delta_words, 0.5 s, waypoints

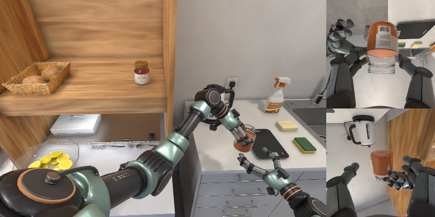R 358 554 454, -34 0 94, -94 0 -34, 100, tips 0 -59 146, 12 58 147, -12 58 147. L 331 499 507, 73 67 -10, 14 0 99, 62, tips 0 43 145, 12 -37 146, -12 -34 146. Camera 763, 0 59 81, 100 0 0

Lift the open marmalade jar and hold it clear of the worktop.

R near 1 tipaway 0 open 1t500500500i500500500m500500500 L right 27 down 5 near 70 cw 1 close 14t500473494i500524495m500522495
